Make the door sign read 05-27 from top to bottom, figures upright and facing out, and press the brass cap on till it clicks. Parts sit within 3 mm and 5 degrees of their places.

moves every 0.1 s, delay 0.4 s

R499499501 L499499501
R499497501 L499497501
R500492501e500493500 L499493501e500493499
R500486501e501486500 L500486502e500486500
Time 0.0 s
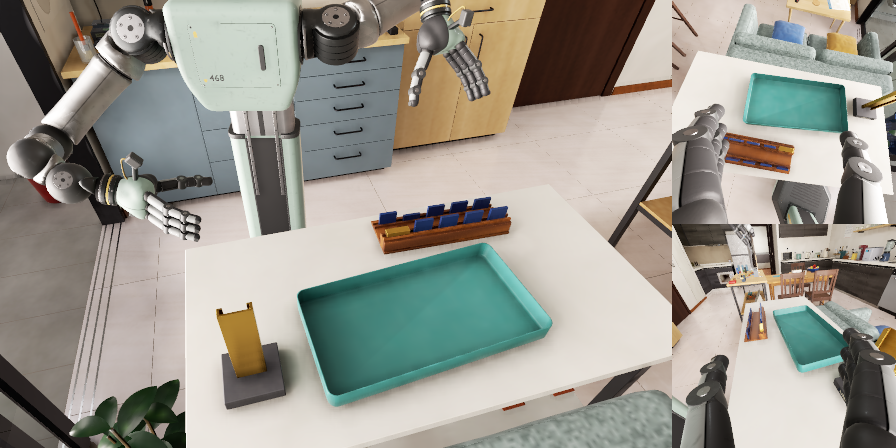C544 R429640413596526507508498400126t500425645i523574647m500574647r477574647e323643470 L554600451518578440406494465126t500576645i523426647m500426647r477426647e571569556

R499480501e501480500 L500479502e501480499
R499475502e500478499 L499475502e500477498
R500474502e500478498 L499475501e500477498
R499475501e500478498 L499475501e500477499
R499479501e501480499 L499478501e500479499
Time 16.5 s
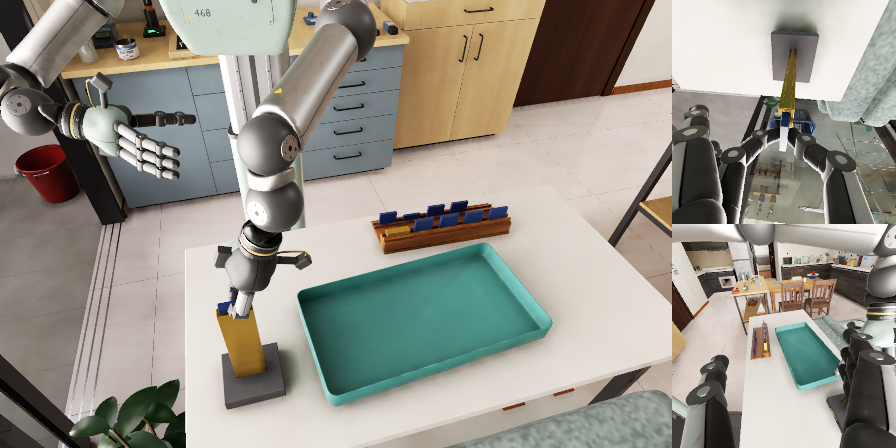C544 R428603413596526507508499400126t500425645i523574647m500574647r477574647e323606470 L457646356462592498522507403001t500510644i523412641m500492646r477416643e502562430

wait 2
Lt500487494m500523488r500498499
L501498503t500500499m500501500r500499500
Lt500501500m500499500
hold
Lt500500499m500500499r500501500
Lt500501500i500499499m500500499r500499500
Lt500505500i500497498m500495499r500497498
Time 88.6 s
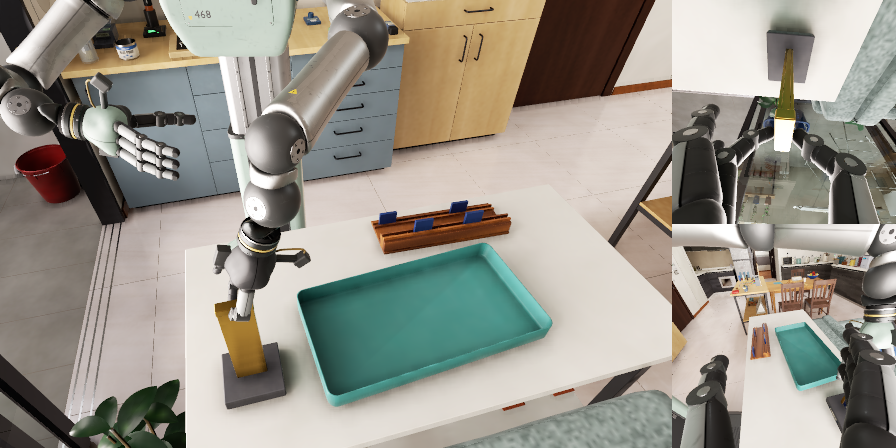C544 R428603412596526507508498400126t500425645i523574647m500574647r477574647e323606470 L457647356463593493525503403018t500518643i523421645m500482646r477421645e507565431

L501493504t500504501i500490493m500497500r500489491
L501485506t500508500i500493494m500492500r500491493
L501477511t500511500i500494495m500490500
L501477524t500512500m500489500r500497498
L503482538499500501500t500513500m500488500
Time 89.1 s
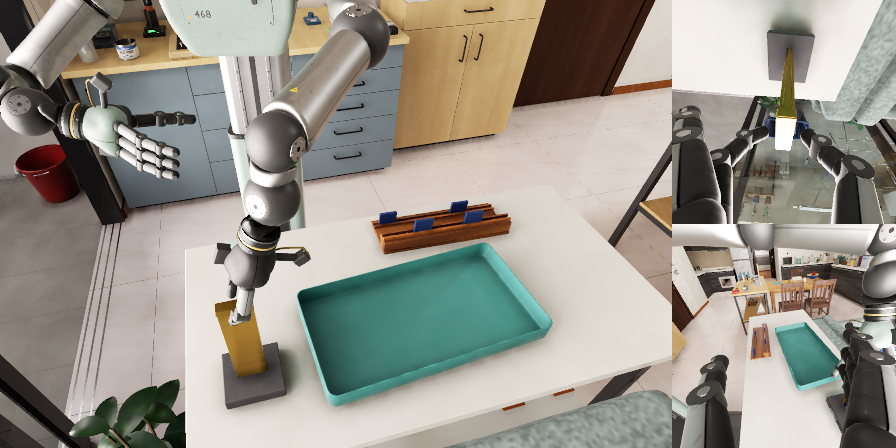C544 R428603412596526507508499400126t500425645i523574647m500574647r477574647e323606470 L457646357463593493525502403036t500529645i523405636m500475646r477405635e508565431

L505487547499500502500t500511500i500497497m500489500
L505491550499500503500t500507500
L504494551499500503500t500503500
L503494549499500502500i500497497
L502495540499500502500
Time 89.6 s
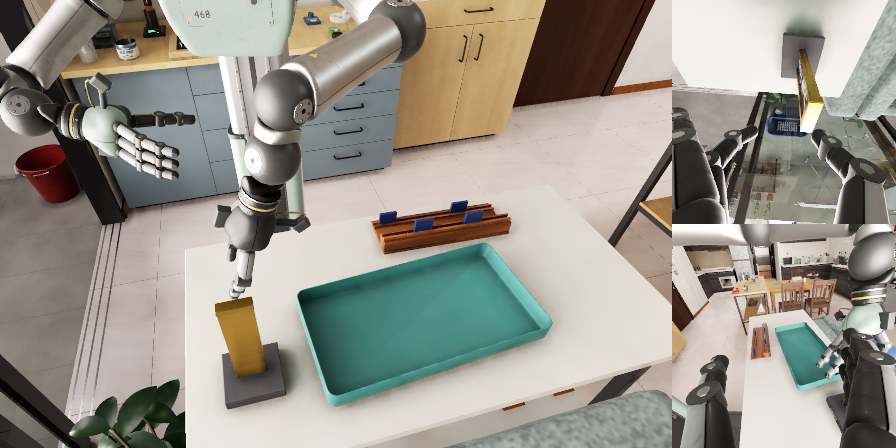C544 R428603413596526507508499400126t500425645i523574647m500574647r477574647e323606470 L457636368463593491526501403065t500543645i523399630m500460646r477397629e523563434

L502496531
L501498520
L500499510
L500499504
L501499502
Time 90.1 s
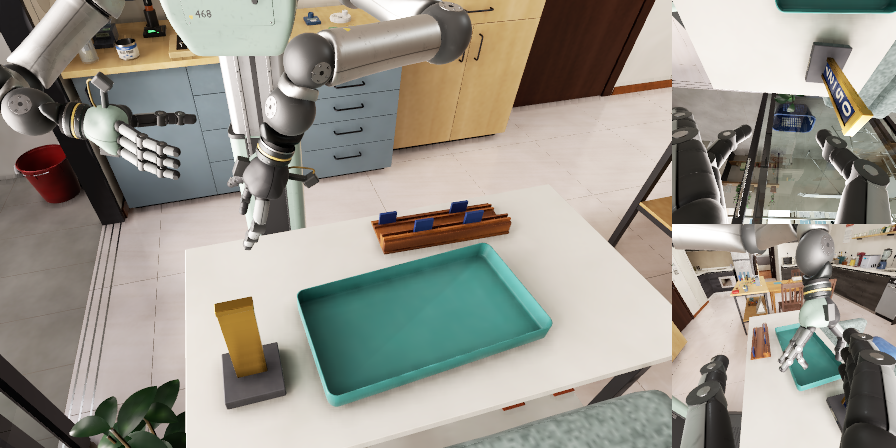C544 R429603413596526507508498400126t500425645i523574647m500574647r477574647e323606470 L458633393460591488526499404074t500547645i523400631m500455646r477397629e544568444

hold
hold
hold
hold
hold
L499499500e498496498
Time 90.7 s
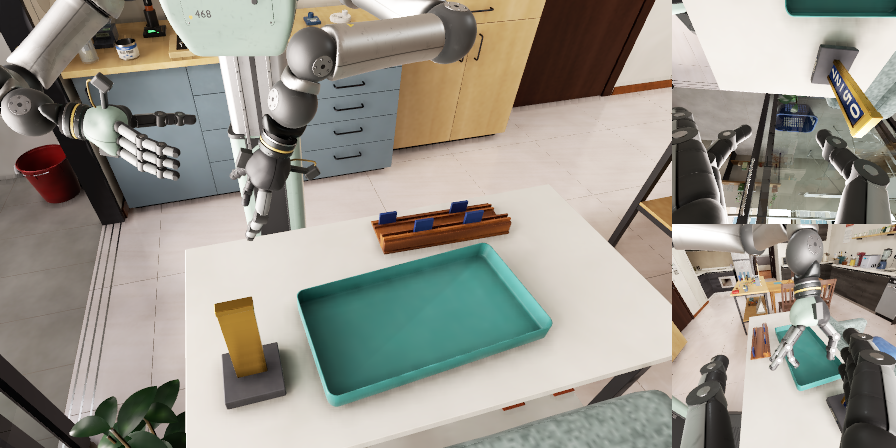C544 R429603413596526507508499400126t500425645i523574647m500574647r477574647e323606470 L459633396460591489526500403074t500547645i523399631m500455646r477397629e547568446

hold
hold
hold
hold
hold
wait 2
